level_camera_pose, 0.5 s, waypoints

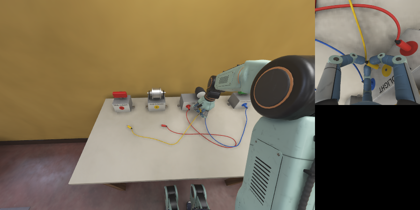R 287 545 446, -1 99 10, -3 -10 99, 13, tips 0 -14 132, 12 7 132, -13 7 132. Base. Head -2 46. Camera 582, 0 73 69, 100 0 0
R572636361499599510497490599013t500500500i500500500m500500500 B500500500 E500500

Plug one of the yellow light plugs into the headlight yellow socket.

R572637363499599511497489599000t500501499i498499499m502499499 E500499
